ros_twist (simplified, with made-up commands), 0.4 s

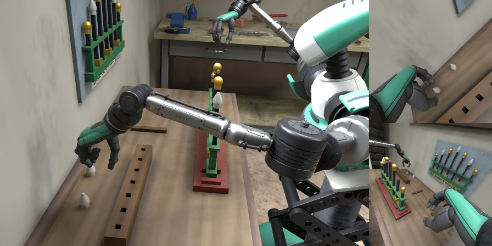R 426 -394 280, 2 42 -91, 84 49 24, 24, tips 15 27 124, 24 66 125, 6 66 125, -10 40 66, -21 39 60. L 731 301 138, 0 1 -100, -99 17 0, 37, tips 15 -21 124, 24 -73 125, 6 -72 125, -10 -40 66, -21 -39 59. Base. Camera 497 935 615, 5 -88 -48, -100 -8 5

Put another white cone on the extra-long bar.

right_twist: {linear: {x: 0.000, y: 0.000, z: 0.000}, angular: {x: 0.00, y: 0.00, z: 0.00}}
right_gripper: {position: 0.024}
right_thumb: {thumb_x: 0.000, thumb_y: 0.000, thumb_z: 0.000}
right_index: {index_x: 0.000, index_y: 0.000, index_z: 0.000}
right_middle: {middle_x: 0.000, middle_y: 0.000, middle_z: 0.000}
right_ring: {ring_x: 0.000, ring_y: 0.000, ring_z: 0.000}
right_little: {little_x: 0.000, little_y: 0.000, little_z: 0.000}
left_twist: {linear: {x: 0.086, y: 0.051, z: -0.134}, angular: {x: -0.06, y: 0.04, z: 0.18}}
left_gripper: {position: 0.037}
left_thumb: {thumb_x: 0.000, thumb_y: 0.000, thumb_z: 0.000}
left_index: {index_x: 0.000, index_y: 0.000, index_z: 0.000}
left_middle: {middle_x: 0.000, middle_y: 0.000, middle_z: 0.000}
left_ring: {ring_x: 0.000, ring_y: 0.000, ring_z: 0.000}
left_little: {little_x: 0.000, little_y: 0.000, little_z: 0.000}
cmd_vel: {linear: {x: 0.000, y: 0.000}, angular: {z: 0.000}}
